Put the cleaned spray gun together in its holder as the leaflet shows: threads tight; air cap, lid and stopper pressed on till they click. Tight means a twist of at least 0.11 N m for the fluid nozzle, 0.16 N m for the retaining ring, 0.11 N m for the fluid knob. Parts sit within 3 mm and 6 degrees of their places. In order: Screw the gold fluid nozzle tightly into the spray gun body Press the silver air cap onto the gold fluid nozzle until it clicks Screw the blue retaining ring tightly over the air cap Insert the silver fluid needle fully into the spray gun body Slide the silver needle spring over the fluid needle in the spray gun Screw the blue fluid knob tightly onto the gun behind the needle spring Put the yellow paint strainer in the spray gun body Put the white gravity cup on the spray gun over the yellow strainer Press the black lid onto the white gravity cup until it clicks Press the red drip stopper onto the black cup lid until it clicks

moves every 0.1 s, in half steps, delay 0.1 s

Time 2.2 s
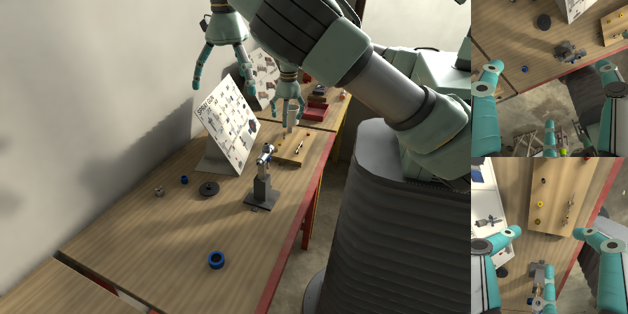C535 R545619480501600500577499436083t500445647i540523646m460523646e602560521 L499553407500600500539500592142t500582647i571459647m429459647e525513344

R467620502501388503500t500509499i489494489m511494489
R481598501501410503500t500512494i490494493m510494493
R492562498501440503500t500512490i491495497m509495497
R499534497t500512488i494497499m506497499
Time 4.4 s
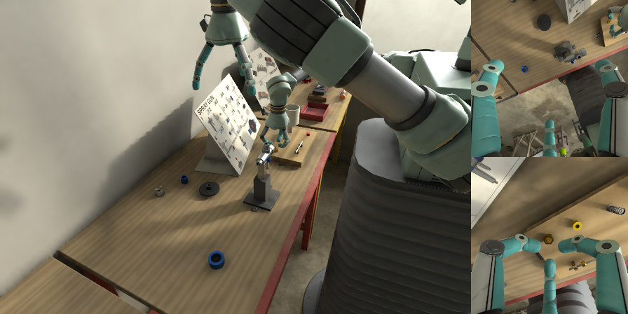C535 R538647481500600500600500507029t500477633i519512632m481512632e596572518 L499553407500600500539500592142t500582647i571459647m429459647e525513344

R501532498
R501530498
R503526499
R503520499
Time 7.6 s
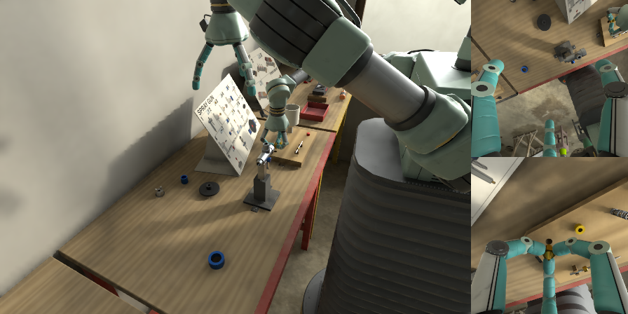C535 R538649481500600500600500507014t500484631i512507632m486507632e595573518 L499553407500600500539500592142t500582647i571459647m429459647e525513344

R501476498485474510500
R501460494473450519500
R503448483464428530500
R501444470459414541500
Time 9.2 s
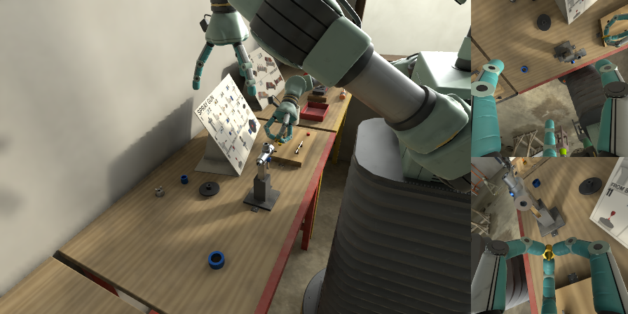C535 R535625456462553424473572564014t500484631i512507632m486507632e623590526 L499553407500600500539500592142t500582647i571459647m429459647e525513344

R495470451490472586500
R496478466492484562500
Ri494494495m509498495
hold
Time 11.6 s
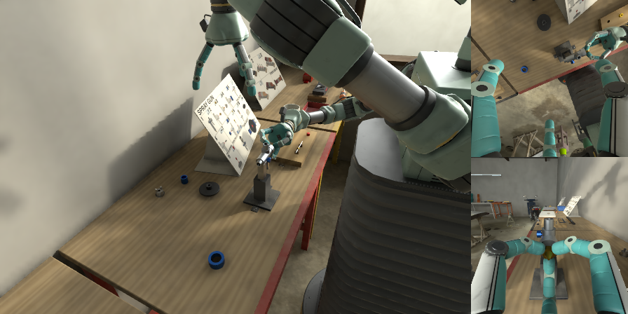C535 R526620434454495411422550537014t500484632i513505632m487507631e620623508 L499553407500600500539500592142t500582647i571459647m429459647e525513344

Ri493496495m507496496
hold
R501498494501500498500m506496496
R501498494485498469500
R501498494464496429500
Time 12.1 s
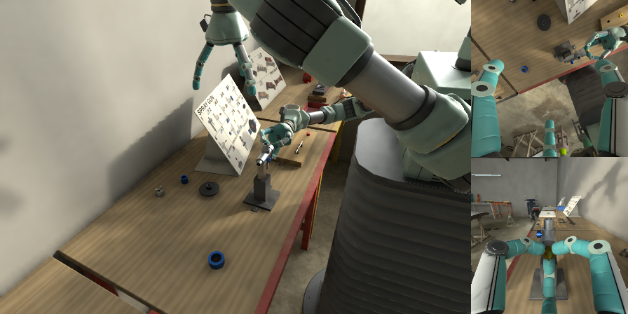C535 R526620434454495411422550537014t500484631i513505631m487507631e620623508 L499553407500600500539500592142t500582647i571459647m429459647e525513344

R502498497444494388500
R502498497431492365500
R502498497427492353500e481450530
R502498497425492352500
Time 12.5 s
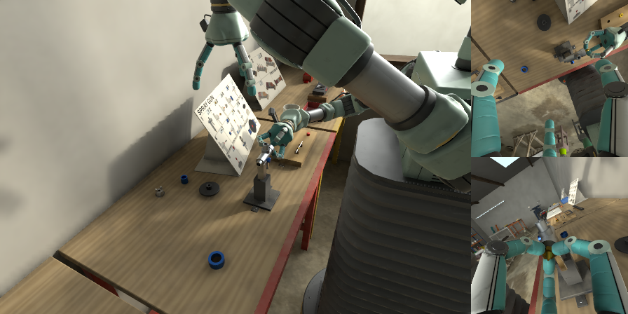C535 R526620434454496411459590517014t500484631i512505631m487507631e619620510 L499553407500600500539500592142t500582647i571459647m429459647e525513344

R504498497426494350500
R504498497426494350500
R504498497426494350500e476444526
R503498499424494349500
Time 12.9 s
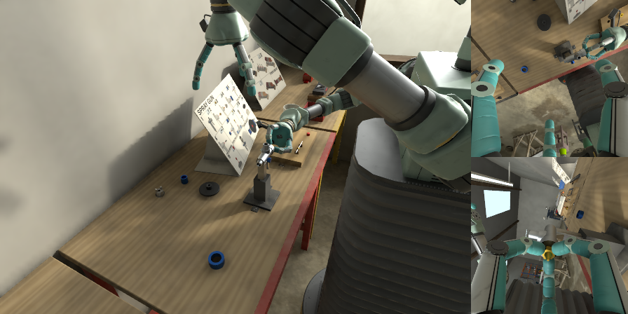C535 R526620434454497411533592480014t500484631i512506631m487507631e617612514 L499553407500600500539500592142t500582647i571459647m429459647e525513344

R503498499424496349500
R503498499426496350500
R503496499426496350500
R503496499426496350500t500505497i493497496e469438515
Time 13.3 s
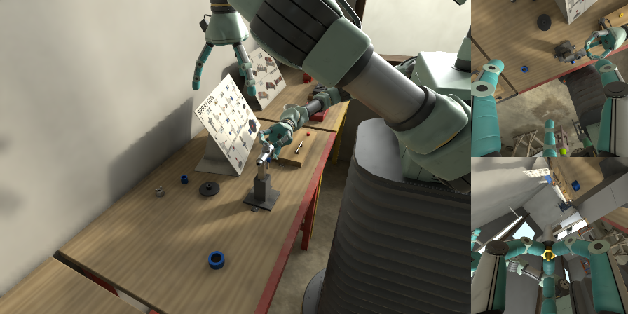C535 R526620434455498411584531456014t500484631i512506631m487507632e614604518 L499553407500600500539500592142t500582647i571459647m429459647e525513344

R503496499424496349500
R503496499424498349500
R502498501426498350500
R501498498426498350500
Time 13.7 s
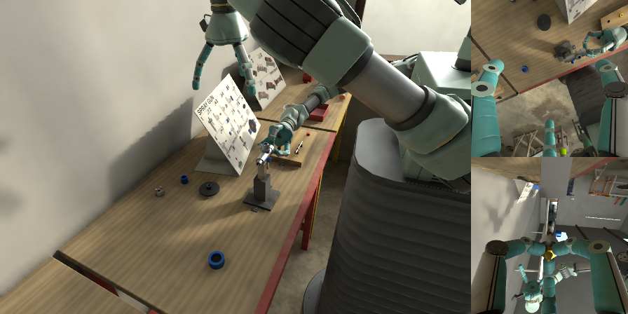C535 R526620434455499411577448462014t500484631i512506631m487507632e610596520 L499553407500600500539500592142t500582647i571459647m429459647e525513344

R501498498426498350500
R501498498424498349500
R501498498424498349500e461444496
R501498498424498349500
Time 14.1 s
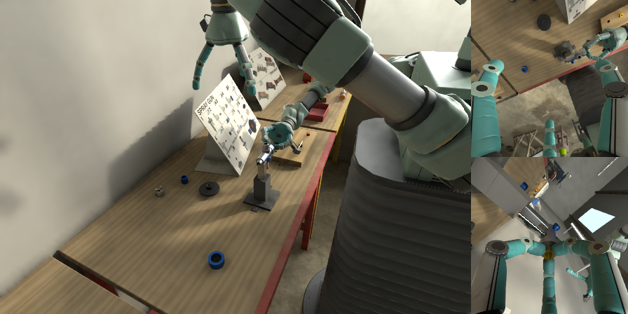C535 R527620434455499411515401493013t500485631i512506631m486507632e605588520 L499553407500600500539500592142t500582647i571459647m429459647e525513344

R501498498426500350500e453436490
R501500498425500352500
R501500498425500352500
R501500498425500352500
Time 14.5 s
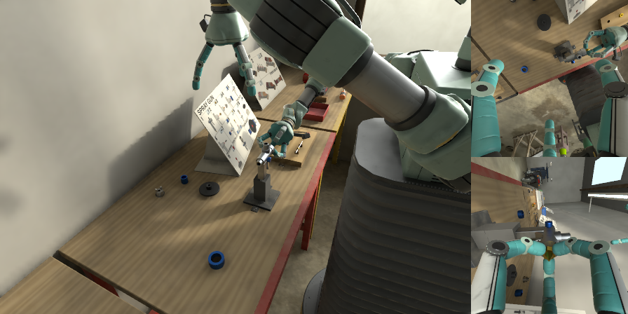C535 R526620434455499411443423529013t500485631i512507631m486507632e600579520 L499553407500600500539500592142t500582647i571459647m429459647e525513344

R501500498425498352500t500504498i494495496m507495495
R501500498427498353500e461460480
R503500499427498356500e474480485
R503500499429498357500e488490493
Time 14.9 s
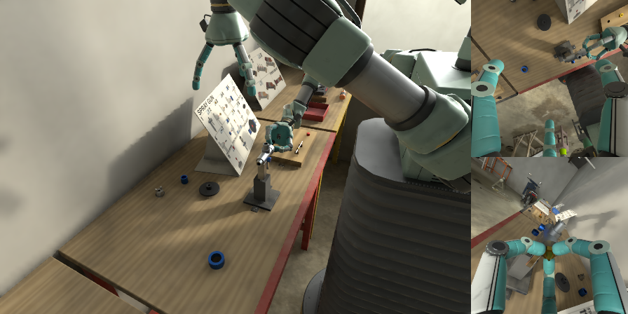C535 R526620434455499411411497545013t500485631i512506631m487507632e594572517 L499553407500600500539500592142t500582647i571459647m429459647e525513344

R504500497429498357500e491494495
R504500497428498359500
R504500497437500375500
R504498497457500414500
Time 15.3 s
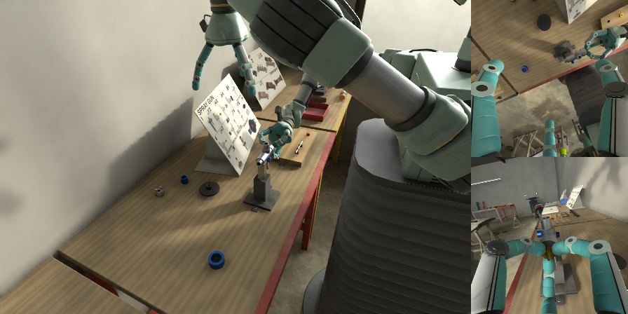C535 R526620434455499411436571531013t500485631i513506631m487507632e592570516 L499553407500600500539500592142t500582647i571459647m429459647e525513344

R504498497476500452500
hold
hold
hold
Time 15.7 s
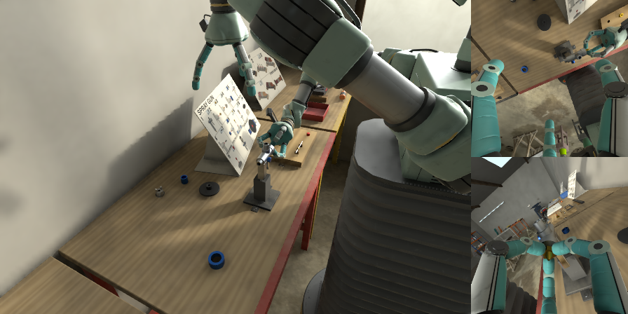C535 R526620434455499411460589520013t500485631i512506631m487506632e590567515 L499553407500600500539500592142t500582647i571459647m429459647e525513344

hold
Rt500502499i496498498m504498497
R504498500t500501500i499500500m501500500e505508503
Rt500499500i501501500m499501500e507516504
R503498502503500506500t500497500i502501500m498501500
R504498500521500544500t500496499i503502499m497502499e531540518
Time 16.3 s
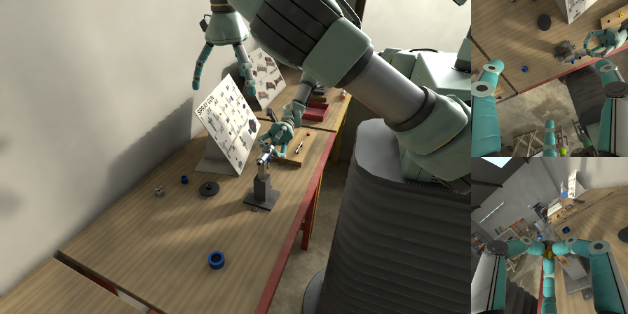C535 R526620434455499411460590519015t500484632i513507632m486507632e590568515 L499553407500600500539500592142t500582647i571459647m429459647e525513344

R503498499543500586500m497501500
R503498499562502622500t500499500i502501500m498501500
R502496501574502642500i502501500
R502496501576502651500t500500501i502501501m499501501
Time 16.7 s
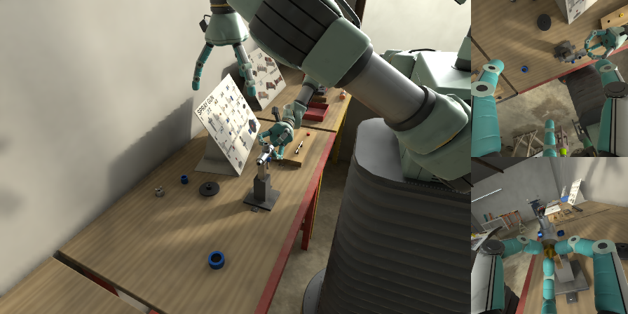C535 R527620434455499410435569532022t500480631i516508631m483509632e596574518 L499553407500600500539500592142t500582647i571459647m429459647e525513344

R502496501578502654500
R500498500578502654500t500499501i501501501m499501501
R501498498578502654500
R501498498579502653500i500501500
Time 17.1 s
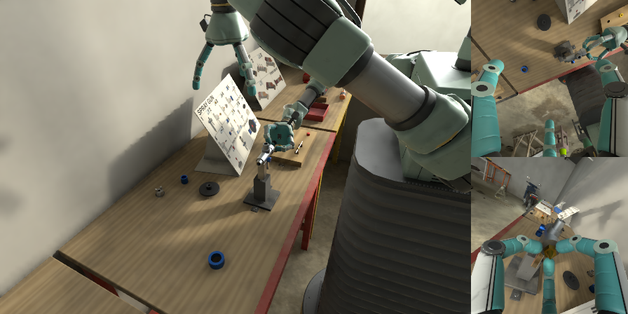C535 R527620434455499411411489545024t500480632i518509632m482509633e602583520 L499553407500600500539500592142t500582647i571459647m429459647e525513344

R501496498579502653500m500501500
R501496498578502654500
R501496498578500654500
R501498498577500653500
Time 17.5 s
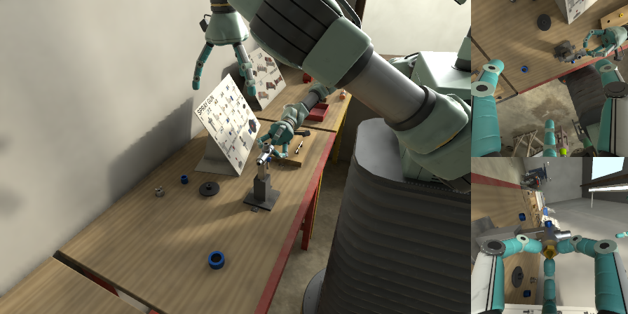C535 R527620434455499411451416525025t500479633i518510632m482510633e608591521 L499553407500600500539500592142t500582647i571459647m429459647e525513344

R502498501577502653500
R503498499577502653500
R503498499578502654500
R501496498578502654500
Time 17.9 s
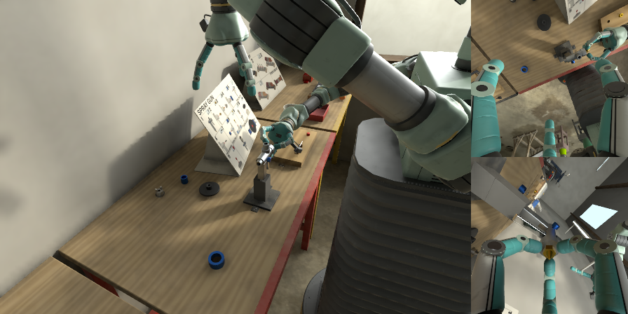C535 R527620434456499410527404488025t500479633i518510632m482510633e612600519 L499553407500600500539500592142t500582647i571459647m429459647e525513344

R501496498578502654500
R501498498577502653500
R501498498577502653500
R501498498577502653500e513546477
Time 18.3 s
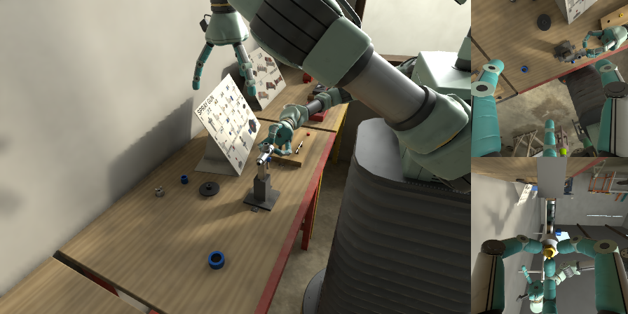C535 R527620434456499410583463459025t500479633i518510632m482510633e615607517 L499553407500600500539500592142t500582647i571459647m429459647e525513344

R503498499578502654500
R503498499578504654500
R501498498578502654500
R501498498577502653500
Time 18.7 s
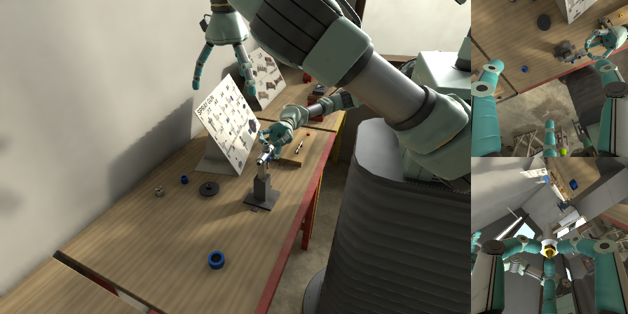C535 R527620435456499410579548461025t500479633i518510632m482510633e618614514 L499553407500600500539500592142t500582647i571459647m429459647e525513344

R501498498577502653500
R501498498577502653500
R501498498578502654500
R501496498578502654500e503534474
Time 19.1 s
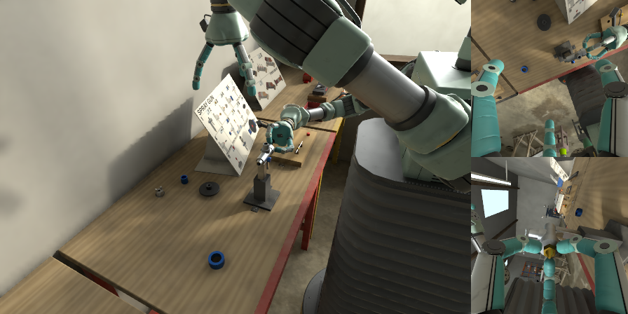C535 R527620435456499410517598490025t500479633i518510632m482510633e620621509 L499553407500600500539500592142t500582647i571459647m429459647e525513344

R503498499576502646500
R503498499557502610500
hold
R501496498
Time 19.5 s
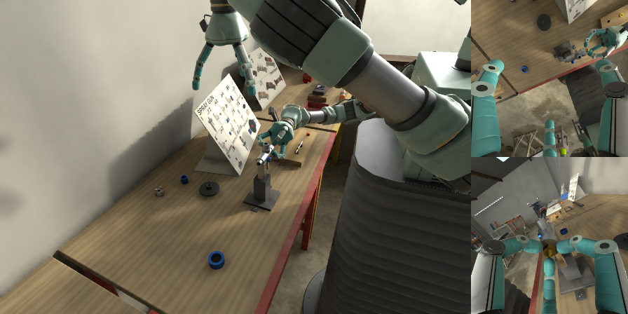C535 R527620435455500411446580526025t500479633i518510632m482510633e621626506 L499553407500600500539500592142t500582647i571459647m429459647e525513344

R501496498505500512500
hold
hold
hold
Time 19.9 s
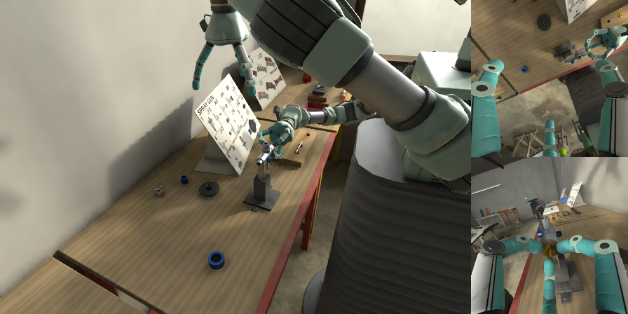C535 R527620435455499411436570532025t500479633i518510632m482510633e621627505 L499553407500600500539500592142t500582647i571459647m429459647e525513344

hold
R502498497522500542500t500504500i497498500m504498500
R500498496541500578500t500505500i496498500m504497500
R501498494542500584500t500505500m504497500
R499496493530500561500t500504500i496498500m505497500
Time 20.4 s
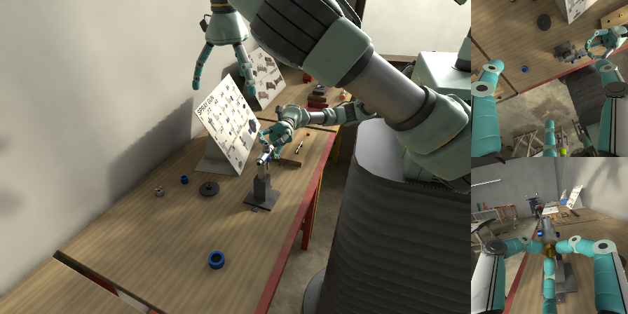C535 R527620435455499411427558536020t500482633i516509632m485509633e621628504 L499553407500600500539500592142t500582647i571459647m429459647e525513344

R500498496511500525500t500499500i496498500m502499500
R500498496497500494500t500501498i497498498m503499497
R502498497476500450500t500505496i493495494m508496494
R502498497455500408500t500510494i489493491m512493491
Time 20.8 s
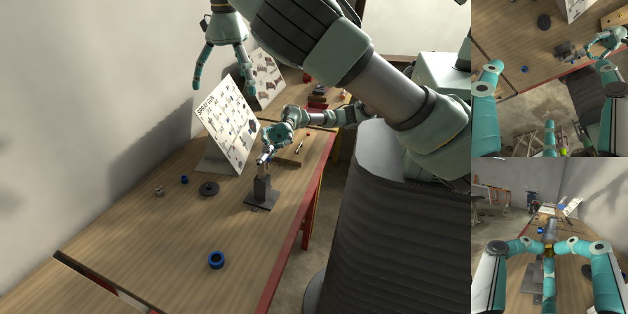C535 R527620434456499410416535541016t500483633i513508633m487507633e621629503 L499553407500600500539500592142t500582647i571459647m429459647e525513344

R501496498438500378500i488494491m512493491
R501496498429500361500
R501496498427498356500m509492492e490464526
R503496499427498353500
